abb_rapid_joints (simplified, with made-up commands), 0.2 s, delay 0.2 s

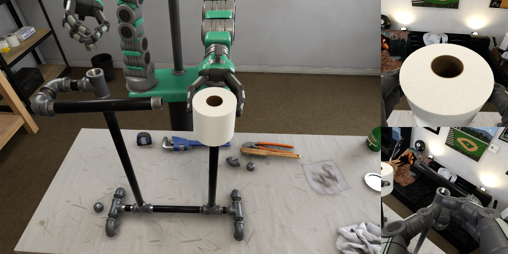R joints 17 -1 -6 21 57 14 18, 684 -181 687, 91 23 -34, 36 -85 39, 5, tips 0 -13 145, 12 5 144, -12 14 147. L joints -8 5 0 22 -1 3 91, 801 107 538, 92 -13 -38, -14 -99 0, 98, tips 0 60 146, 12 -55 147, -12 -56 147. Camera 1261 41 925, -72 1 -70, 4 100 -4
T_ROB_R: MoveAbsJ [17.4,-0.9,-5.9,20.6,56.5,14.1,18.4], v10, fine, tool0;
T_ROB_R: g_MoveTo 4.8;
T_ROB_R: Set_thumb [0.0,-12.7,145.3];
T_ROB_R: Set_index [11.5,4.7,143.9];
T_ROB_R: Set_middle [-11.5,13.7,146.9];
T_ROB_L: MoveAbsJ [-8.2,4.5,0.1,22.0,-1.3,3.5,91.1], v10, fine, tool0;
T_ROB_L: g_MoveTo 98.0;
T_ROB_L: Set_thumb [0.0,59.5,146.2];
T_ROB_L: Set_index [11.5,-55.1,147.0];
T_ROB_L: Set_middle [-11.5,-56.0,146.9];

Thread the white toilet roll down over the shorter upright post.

T_ROB_R: g_MoveTo 0.0;
T_ROB_R: Set_thumb [0.0,-6.6,142.9];
T_ROB_R: Set_index [11.5,4.2,143.8];
T_ROB_R: Set_middle [-11.5,2.0,142.3];
T_ROB_L: MoveAbsJ [-8.1,4.3,0.2,23.2,-1.2,2.1,90.6], v60, fine, tool0;
T_ROB_L: g_MoveTo 82.4;
T_ROB_L: Set_thumb [0.0,51.5,146.2];
T_ROB_L: Set_index [11.5,-49.1,147.0];
T_ROB_L: Set_middle [-11.5,-50.9,147.1];
